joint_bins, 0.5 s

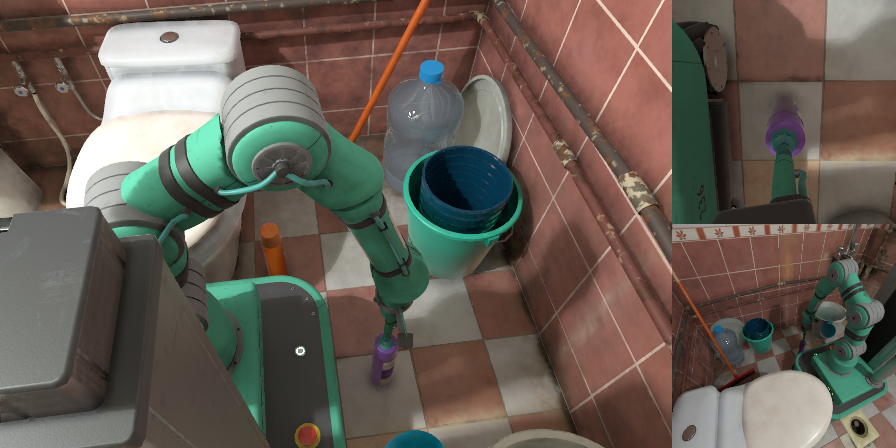R joints 85 7 41 112 -5 22 -100, 94 -362 220, 0 0 -100, 16 -99 0, 0. Torso joints 23. Camera -298 -218 1220, 58 -6 -81, -12 -99 -1

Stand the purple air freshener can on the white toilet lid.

128 100 105 143 117 170 117 0 128
